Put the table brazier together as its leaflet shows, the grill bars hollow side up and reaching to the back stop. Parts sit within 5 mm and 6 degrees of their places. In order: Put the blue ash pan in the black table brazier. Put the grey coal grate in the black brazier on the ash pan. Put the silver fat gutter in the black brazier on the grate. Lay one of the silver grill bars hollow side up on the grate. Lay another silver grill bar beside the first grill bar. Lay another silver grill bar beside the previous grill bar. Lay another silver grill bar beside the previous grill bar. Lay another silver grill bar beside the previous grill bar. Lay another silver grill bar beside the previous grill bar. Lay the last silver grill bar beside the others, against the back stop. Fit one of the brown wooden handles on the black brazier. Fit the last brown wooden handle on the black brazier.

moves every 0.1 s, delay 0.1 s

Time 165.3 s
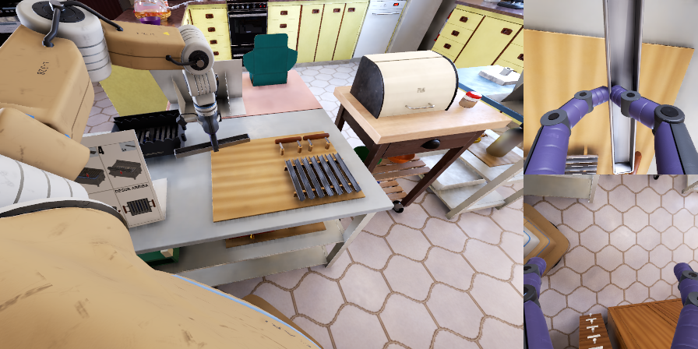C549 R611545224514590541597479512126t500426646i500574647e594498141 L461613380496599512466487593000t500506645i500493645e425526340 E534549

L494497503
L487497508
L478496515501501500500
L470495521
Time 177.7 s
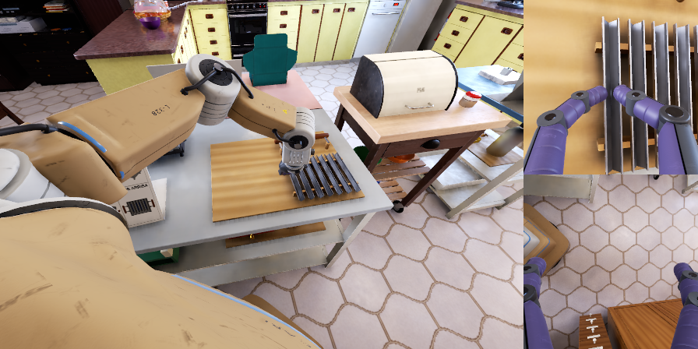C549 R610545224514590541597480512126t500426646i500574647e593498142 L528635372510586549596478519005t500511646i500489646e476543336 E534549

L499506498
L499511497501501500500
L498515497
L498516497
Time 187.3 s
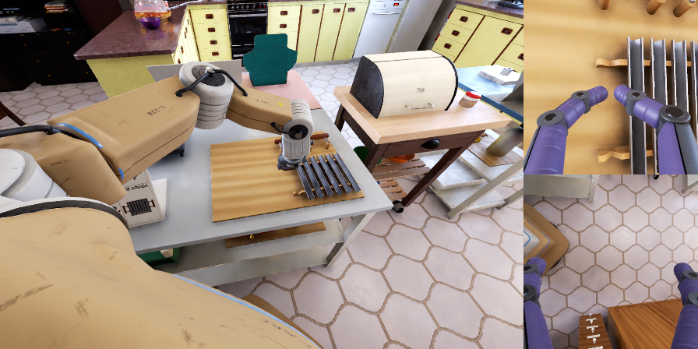C549 R610545224514590541597480512126t500426646i500574647e593498142 L529634375509586550596478519005t500511646i500489646e473546337 E534549

L520505491
L509502496
L502500499
hold
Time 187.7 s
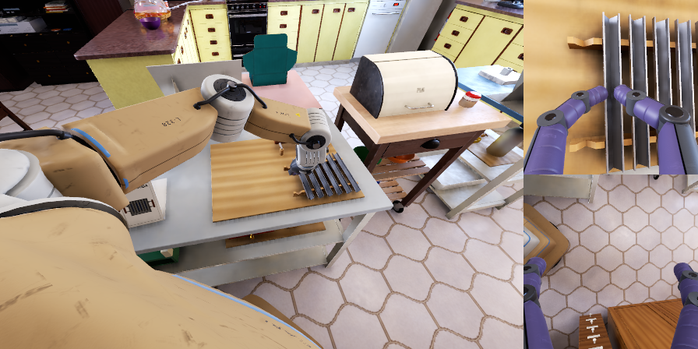C549 R610545224514590541597480512126t500426646i500574647e593498142 L537636372510586550596478519005t500511646i500489646e482549331 E534549

hold
L498503499
L497508499500501499500
L497513500
L497515500
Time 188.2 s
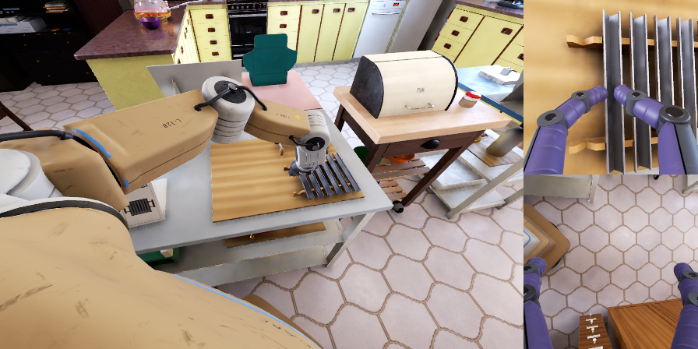C549 R610545224514590541597480512126t500426646i500574647e593498142 L536639372511586550596478518005t500511646i500489646e482551331 E534549

L498514499
L499510499
L499505499
hold
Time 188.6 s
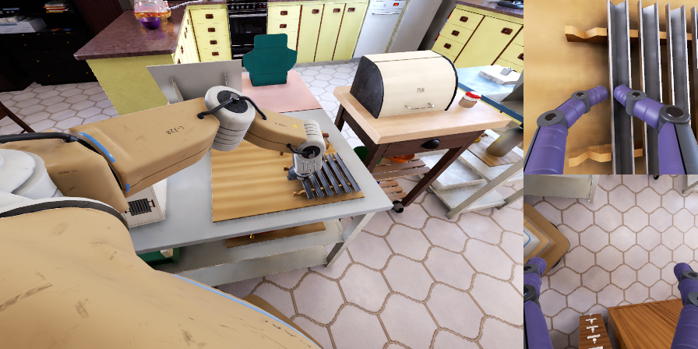C549 R610545224514590541597480512126t500426646i500574647e594498142 L536644372511586550596478518004t500510645i500489646e483554330 E534549

Lt500502501
Li500504500
hold
Li500504500
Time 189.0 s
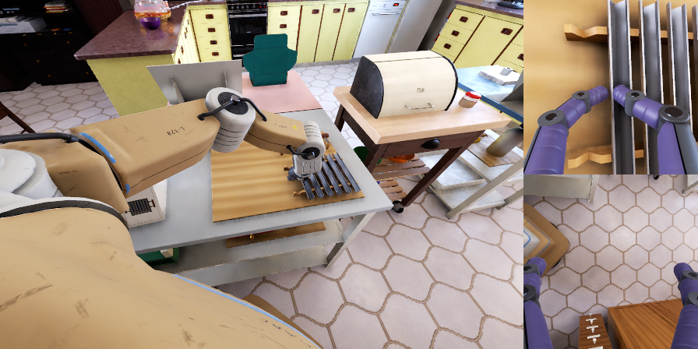C549 R611545224514590541597480512126t500426646i500574647e594498142 L536644372511586550596477518001t500510645i500492646e483555330 E534549

Lt500501501i500501500
Lt500491496i500515492
Lt500481490i500528482
Lt500479488i500531479
Lt500485492i500523487
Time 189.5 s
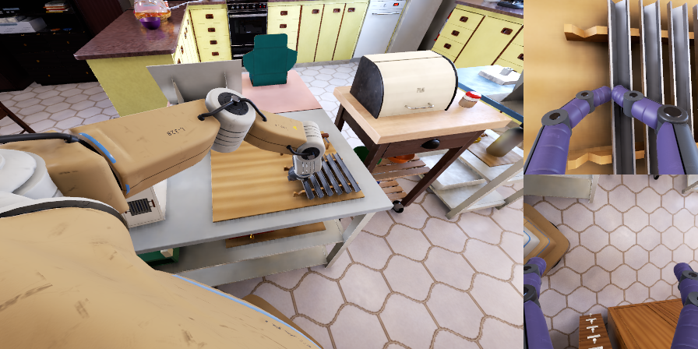C549 R611545224514590541597480512126t500426646i500574647e594498142 L536644372511586550596477518000t500508644i500495645e483555330 E534549

L499499499t500489495i500517492
Lt500491496i500515493
Lt500489495i500517492
L499498500t500485492i500523487
L499491500t500482490i500526484
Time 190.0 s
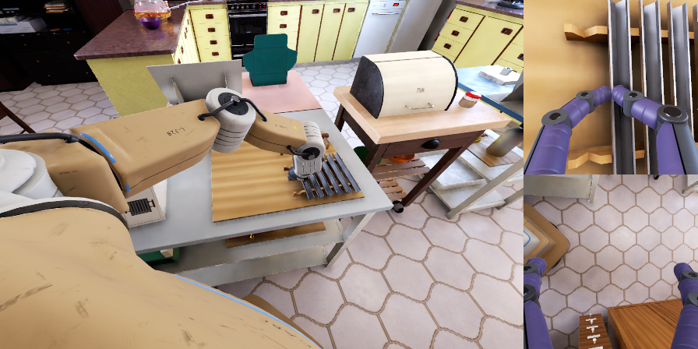C549 R611545224514590541597480512126t500426646i500574647e594498142 L536644372511586550596478518000t500508645i500495645e483555330 E534549

L497482500t500480488i500530481
L491471502t500485492i500522487
L482465505501499500500t500490495i500514493
L467468511t500488494i500518490
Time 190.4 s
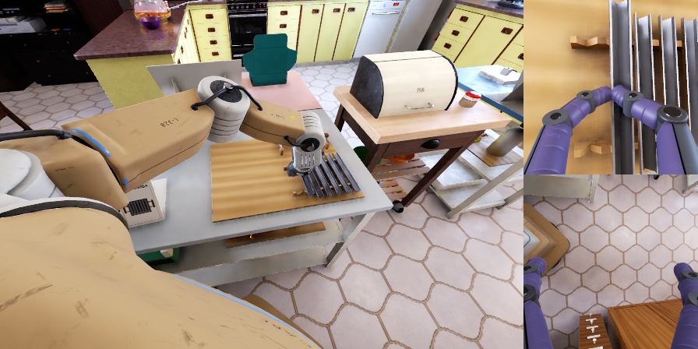C549 R610545224514590541597480512126t500426646i500574647e593498141 L533634373511586550596477518000t500508645i500495645e478548334 E534549

L454477515t500485492i500522487
L446483518500499500500t500482490i500526484
L444485519t500480488i500529481
L444487519t500477486i500532478
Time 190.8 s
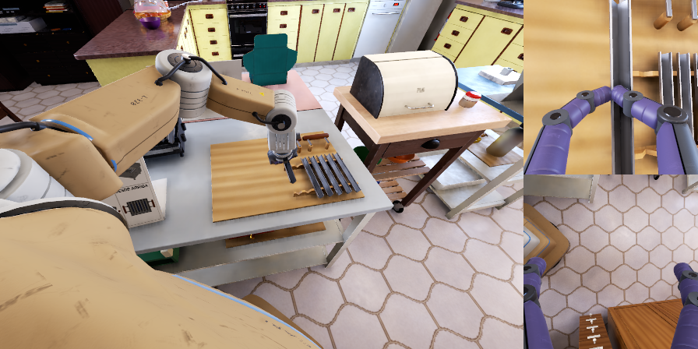C549 R610545224514590541597480512126t500426646i500574647e594498141 L516628379511585551596477518000t500508644i500495645e464542340 E534549

L444487518500499500500t500476485i500533476
L443487519e448488502
L444489519
L445489518500499501500
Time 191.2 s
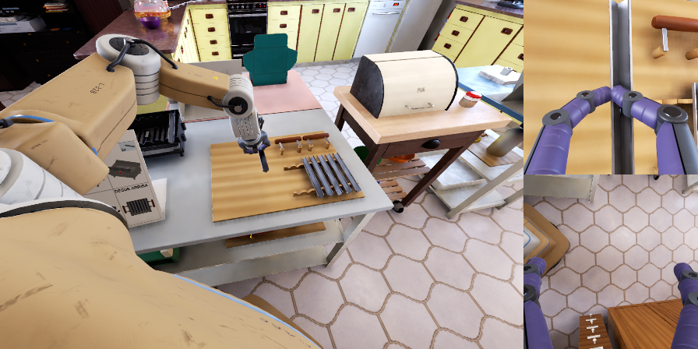C549 R611545224514590541597480512126t500426646i500574647e594498141 L494622387511585551595477519000t500507644i500495645e441537343 E534549

L443489519501499501500
L444490518501499500500
L444490518
L444490518501499500500
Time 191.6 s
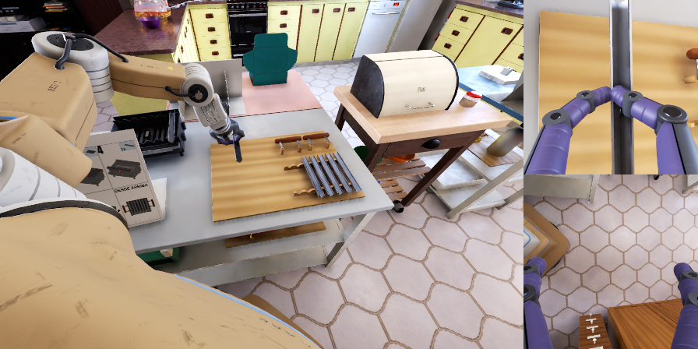C549 R611544224514590541597480512126t500426646i500574647e594498141 L471618395510585552595477520000t500507644i500495645e421535340 E534549

L446491518
L445491518e469499483
L445490519501499500500
L445491518
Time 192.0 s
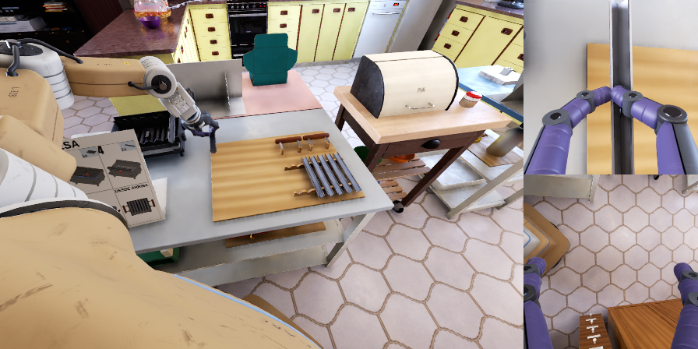C549 R611545224514590541597480512126t500426646i500574647e594498142 L446616404509584553595477521000t500507644i500495645e403536331 E534549

L445492518501499501500
L445491518501499501500
L445492517
L445493517501499500500
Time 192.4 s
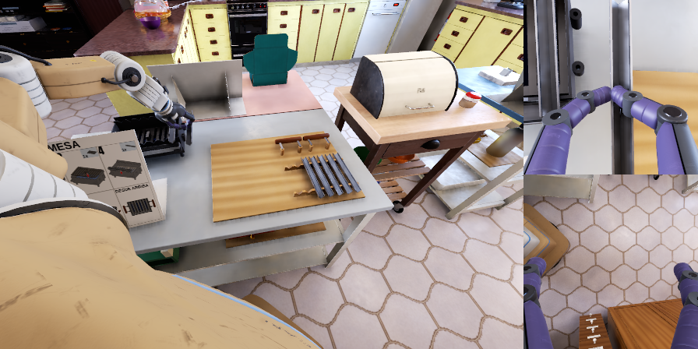C549 R611545224514590541597480512126t500426646i500574647e595498142 L426613411508584553595477521000t500507644i500495645e398537327 E534549

L445494518
L450496516501499500500
L457498514501499501500
L467499511502499501500
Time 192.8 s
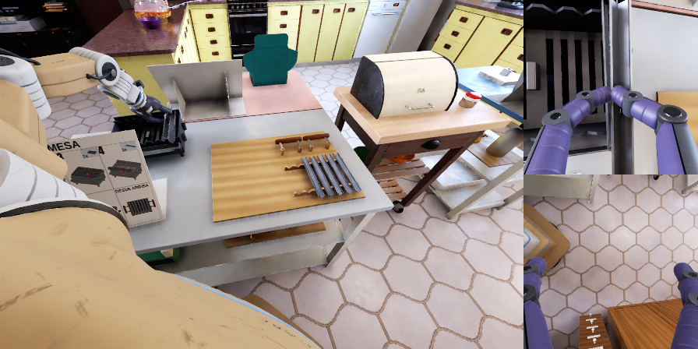C549 R611545224514590541597479512126t500426646i500574647e595498142 L402612419508584554595477522000t500507644i500495645e399538328 E534549

L476500507
L488499502
L497498500
L500497499i500533477
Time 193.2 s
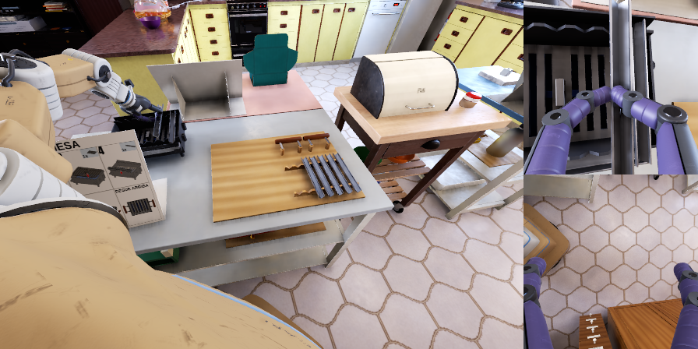C549 R611545224514590541597480512126t500426646i500574647e595498141 L396613421508583555595477522000t500507644i500495645e401539329 E534549

hold
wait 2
L501498498
L502498497
hold
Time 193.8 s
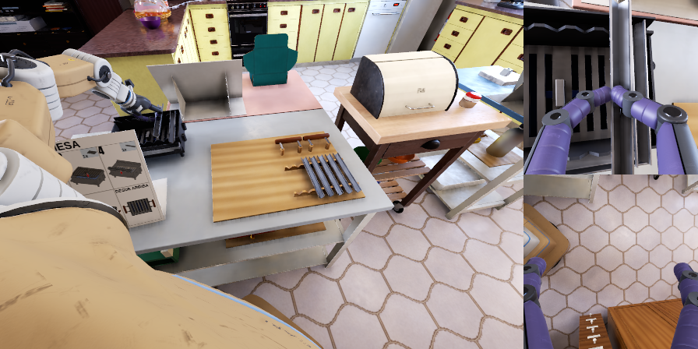C549 R611545224514590541597480512126t500426646i500574647e595498141 L396613421507583555595477522000t500507644i500495645e401539329 E534549

hold
hold
L501500498499499501500
L502503497498499503500
L503507497498498505500
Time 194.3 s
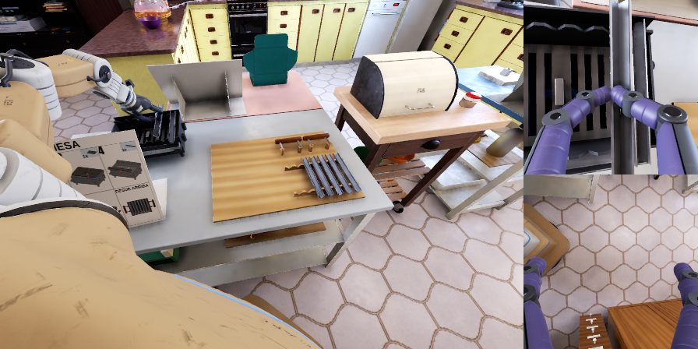C549 R611545224514590541597479512126t500426646i500574647e595498142 L396613421507584555595477523000t500507644i500495645e401539329 E534549

L503510498498498506500
L502513500
L500514502499499502500
L499512502
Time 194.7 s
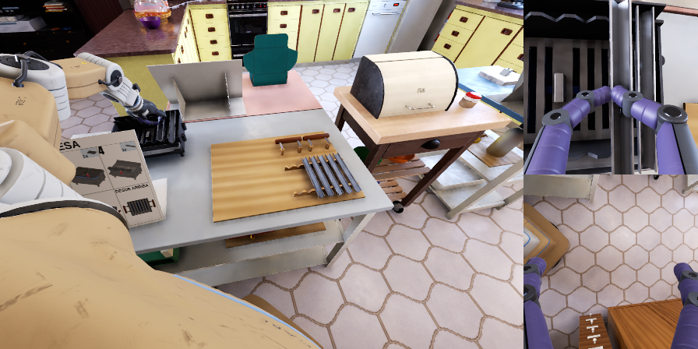C549 R611545224514590541597480512126t500426646i500574647e595498142 L397618421500585552595484525000t500507644i500495645e404541331 E534549

L500508501t500482490i500526485
L500504500t500493497i500509496
Lt500501500i500499500
hold
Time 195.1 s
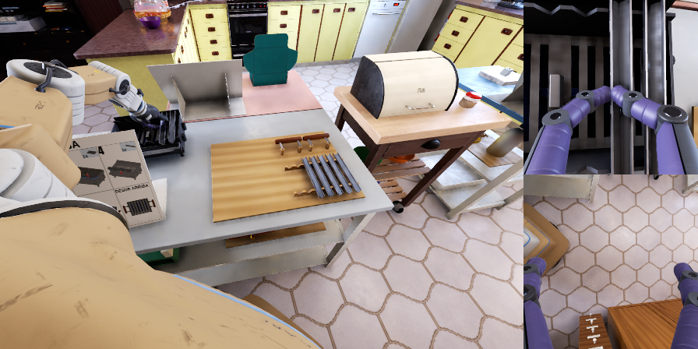C549 R611545224514590541597480512126t500426646i500574647e595498141 L396623422499586552595485526000t500508644i500495645e407544333 E534549

hold
hold
hold
L499498498t500503500i500498500
L498496498t500504500i500498499
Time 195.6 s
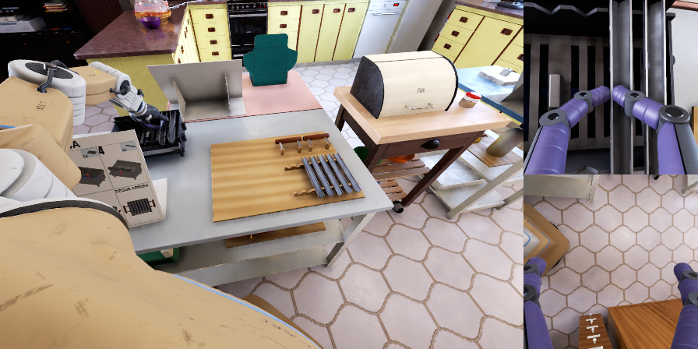C549 R611545224514590541597480512126t500426646i500574647e595498142 L396623422499586552595485526000t500509644i500493646e407544333 E534549

L498489498t500504500
L500481498i500499500
L504472497t500500501i500497501
L511467495t500499502i500498502
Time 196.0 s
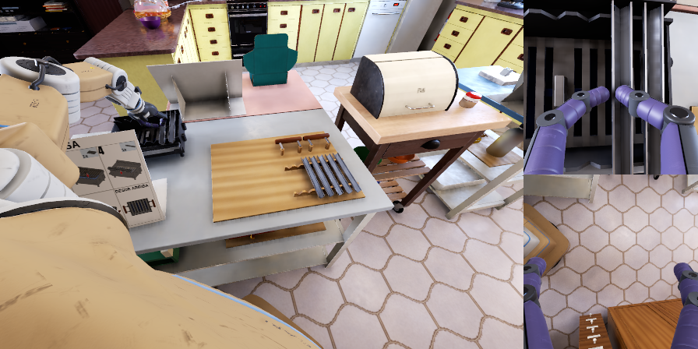C549 R611545224514590541597479512126t500426646i500574647e595498141 L396618422499586552595485526006t500513644i500491645e405540332 E534549

L527474490500501500500
L543486485t500497499i500508498e488489491
L552495482500501499500t500499500i500501500e493494494
L556500481i500499500e500496499
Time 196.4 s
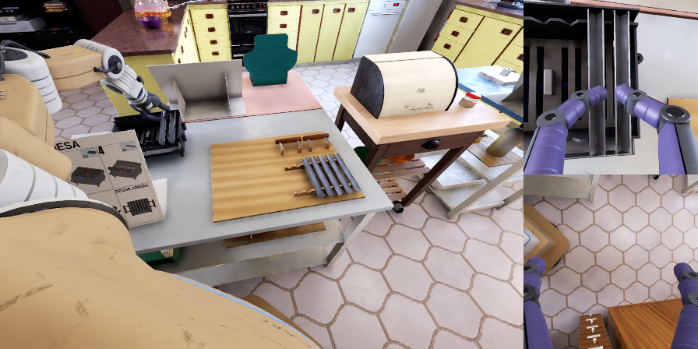C549 R611545224514590541597479512126t500426646i500574647e595498142 L406610419499585552596485525005t500512646i500490646e401536329 E534549

L556504480499501499500i500496501e505498503
L556505481499502498500
L556506480
L556506481
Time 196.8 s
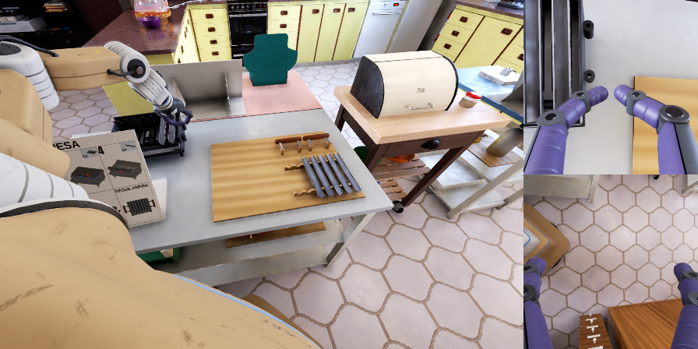C549 R611545224514590541597480512126t500426646i500574647e594498142 L428612411501586552596484524005t500512646i500489646e401535330 E534549

L555505481500501499500
L554506481
L555507481499501498500e531497514
L555508481e536496514
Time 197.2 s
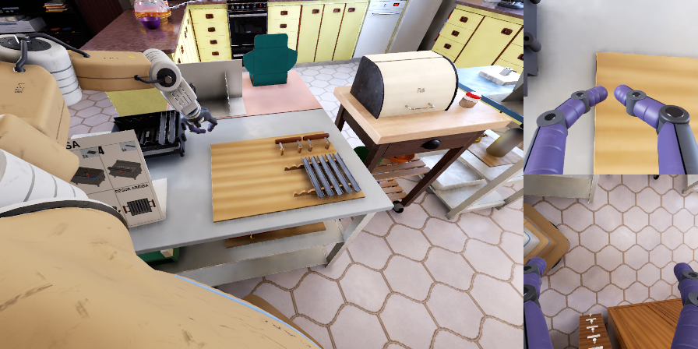C549 R611545224514590541597480512126t500426646i500574647e594498142 L451615404503585552596483523006t500512646i500489646e410535335 E534549

L555507481500501499500
L555508481500502499500
L553509481
L555510481
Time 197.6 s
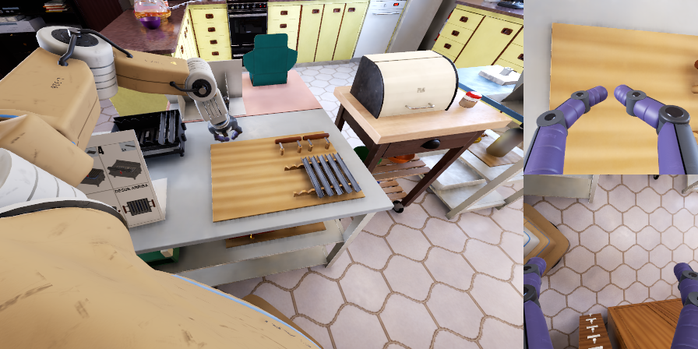C549 R611545224514590541597480512126t500426646i500574647e594498142 L477619396505586551596481521006t500512646i500489646e430535342 E534549

L554510481500501499500
L554511481
L552511482500501499500
L553511482500501498500
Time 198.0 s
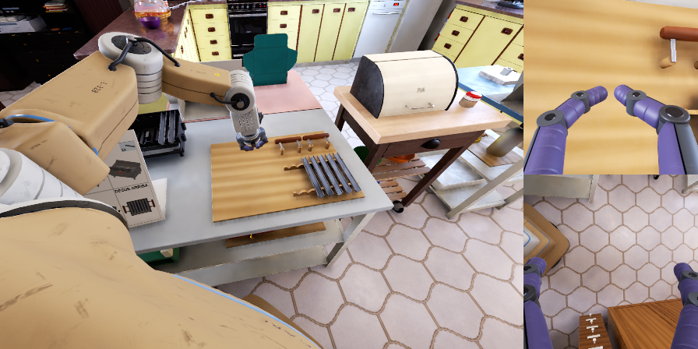C549 R611545224514590541597480512126t500426646i500574647e594498141 L497623389506586551596481521006t500512646i500489646e445537344 E534549

L553511482
L553512481500501499500
L553513481500502499500
L552513482
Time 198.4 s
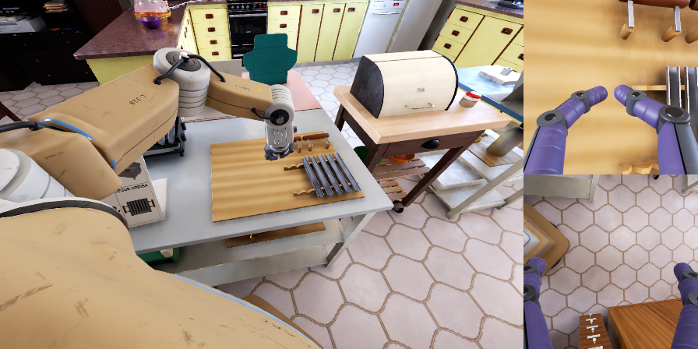C549 R611545224514590541597480512126t500426646i500574647e594498141 L522629381508586550596479519006t500512646i500489646e471544338 E534549

L547512484500501499500
L543511485
L531507489501501498500
L521505492
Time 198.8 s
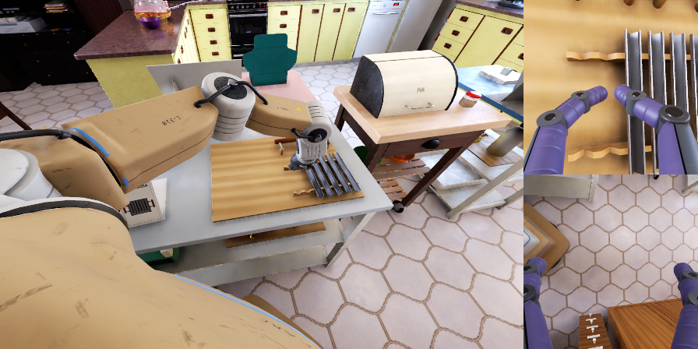C549 R610545224514590541597480512126t500426646i500574647e593498142 L539634375509586550596479519006t500512646i500489646e485549329 E534549

L509502497
hold
hold
L498498500500500500500
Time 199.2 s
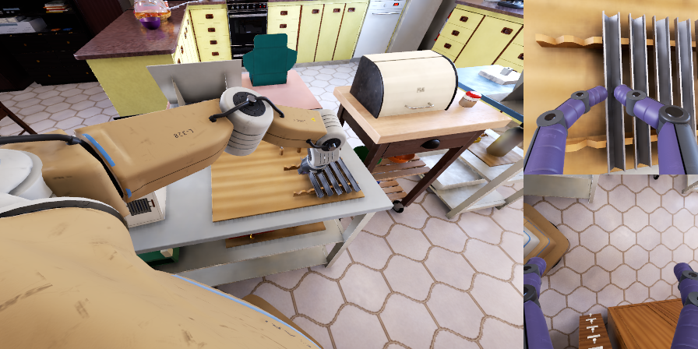C549 R610545224514590541597480512126t500426646i500574647e593498142 L545636373511586550596478518006t500512646i500489646e491552325 E534549

hold
hold
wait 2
L497498500
L496499501
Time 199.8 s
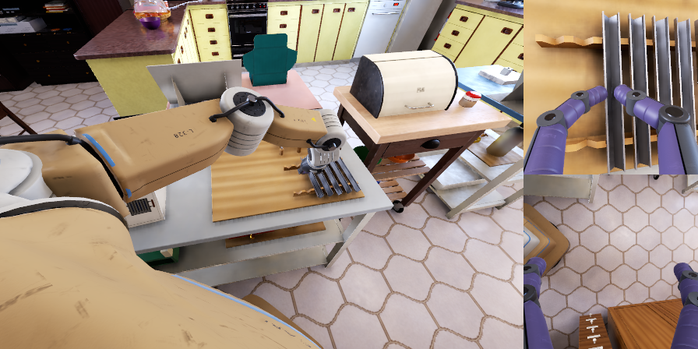C549 R610545224514590541597480512126t500426646i500574647e593498142 L545636373511586550596478518006t500512646i500489646e491552324 E534549

hold
hold
hold
L498503499
L499508499
